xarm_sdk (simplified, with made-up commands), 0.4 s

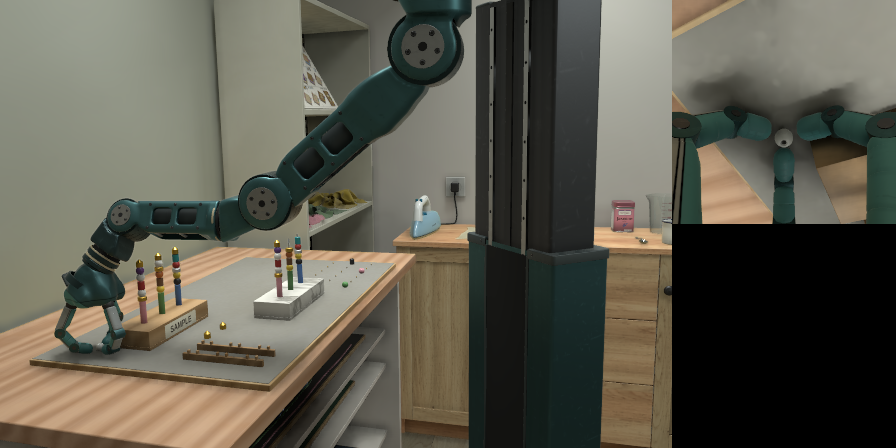R 574 -301 10, -1 0 -100, -100 3 1, 25, tips 0 -21 136, 18 10 136, -18 11 136. Base. Camera 576 883 405, -36 -92 -16, -93 36 -3
arm.set_servo_cartesian([573.5, -300.6, 9.6, 179.6, 0.2, -91.8])
arm.set_gripper_position(146)
arm.move_thumb(0.0, -20.8, 136.1)
arm.move_index(18.2, 10.5, 136.3)
arm.move_middle(-18.3, 10.5, 136.1)
base.move(0.0, 0.0, 0.0)

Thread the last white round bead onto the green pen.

arm.set_servo_cartesian([573.4, -300.7, 8.2, 179.7, 0.2, -91.8])
arm.set_gripper_position(103)
arm.move_thumb(0.0, -15.9, 136.1)
arm.move_index(14.1, 8.5, 136.2)
arm.move_middle(-14.3, 8.5, 136.1)
